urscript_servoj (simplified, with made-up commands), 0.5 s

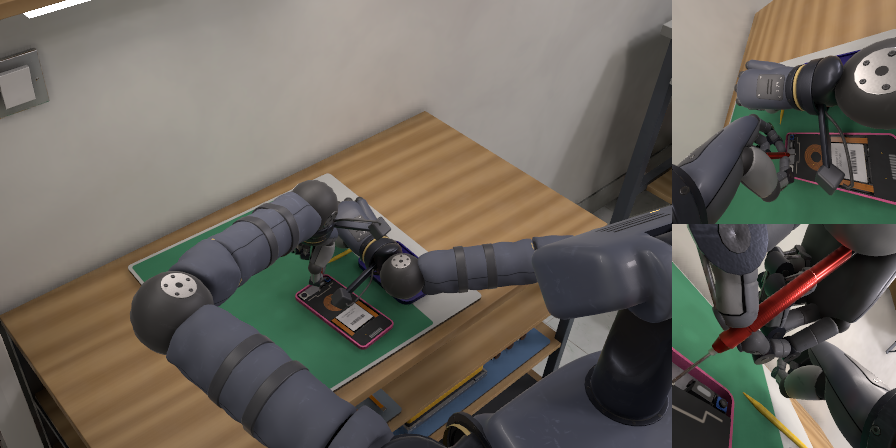R joints 70 12 -92 79 -19 -60 83, 718 37 835, 77 -5 -64, 62 31 73, 0, tips 35 65 102, 21 42 64, 5 40 64, -10 38 59, -22 38 55. L joints 102 33 -108 92 83 -59 29, 590 114 843, -13 19 -97, -83 52 21, 0, tips 18 -36 107, 18 -57 108, 6 -45 63, -10 -43 56, -22 -42 51. Torso joints 560. Base. Camera -283 470 1796, 69 -31 -66, -39 -92 2
right: servoj([1.2135, 0.2175, -1.5997, 1.3771, -0.3399, -1.0397, 1.4547])
right: rq_move(255)
right: set_thumb([0.035, 0.065, 0.102])
right: set_index([0.021, 0.042, 0.064])
right: set_middle([0.005, 0.040, 0.064])
right: set_ring([-0.010, 0.038, 0.059])
right: set_little([-0.022, 0.038, 0.055])
left: servoj([1.7761, 0.5713, -1.8766, 1.6058, 1.4486, -1.0226, 0.5025])
left: rq_move(255)
left: set_thumb([0.018, -0.036, 0.107])
left: set_index([0.018, -0.057, 0.108])
left: set_middle([0.006, -0.045, 0.063])
left: set_ring([-0.010, -0.043, 0.056])
left: set_little([-0.022, -0.042, 0.051])
set_torso([0.560])
set_base([0.000, 0.000, 0.0000])

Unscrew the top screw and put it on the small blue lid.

right: servoj([1.2136, 0.2172, -1.5997, 1.3757, -0.3395, -1.0385, 1.4549])
right: set_thumb([0.034, 0.065, 0.102])
right: set_index([0.021, 0.042, 0.065])
right: set_little([-0.022, 0.037, 0.055])
left: servoj([1.7856, 0.5512, -1.8921, 1.6234, 1.3808, -1.0771, 0.7369])
left: set_thumb([0.018, -0.044, 0.102])
left: set_index([0.019, -0.051, 0.105])
left: set_ring([-0.011, -0.042, 0.056])
